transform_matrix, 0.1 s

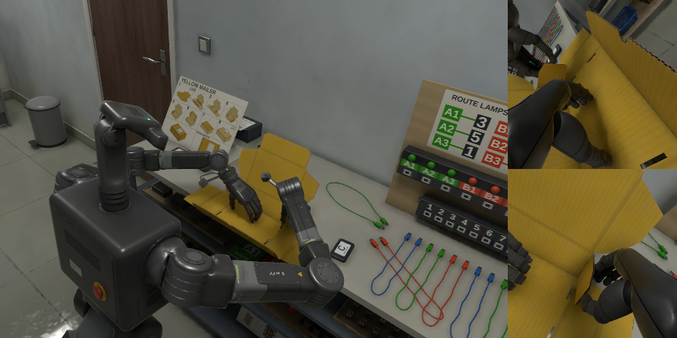R 565 -129 918, -7 17 -98, 100 2 -7, 29, tips 17 33 121, 20 76 125, 4 78 125, -12 80 122, -27 82 109. L 532 40 866, 18 -3 -98, 2 100 -2, 88, tips 12 6 124, 21 -98 125, 4 -98 125, -12 -99 122, -28 -99 105. Base. Camera -365 -675 1805, 67 51 -54, 64 -77 7
right matrix: -0.004 0.997 -0.072 0.565 0.985 0.017 0.171 -0.129 0.172 -0.070 -0.983 0.918; gripper: 0.029; thumb: 0.017 0.033 0.121; index: 0.020 0.076 0.125; middle: 0.004 0.078 0.125; ring: -0.012 0.080 0.122; little: -0.027 0.082 0.109
left matrix: -0.984 0.017 0.178 0.532 0.012 1.000 -0.025 0.040 -0.178 -0.023 -0.984 0.866; gripper: 0.088; thumb: 0.012 0.006 0.124; index: 0.021 -0.098 0.125; middle: 0.004 -0.098 0.125; ring: -0.012 -0.099 0.122; little: -0.028 -0.099 0.105
base: 0.000 0.000 0.000

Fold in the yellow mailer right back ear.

right matrix: 0.025 0.999 -0.035 0.572 0.984 -0.018 0.176 -0.095 0.175 -0.039 -0.984 0.913; gripper: 0.001; thumb: 0.018 0.047 0.117; index: 0.021 0.062 0.123; middle: 0.004 0.068 0.123; ring: -0.012 0.073 0.122; little: -0.027 0.075 0.109
left matrix: -0.985 0.015 0.171 0.532 0.009 0.999 -0.037 0.042 -0.172 -0.035 -0.985 0.857; gripper: 0.087; thumb: 0.015 0.003 0.125; index: 0.021 -0.097 0.125; little: -0.028 -0.099 0.106
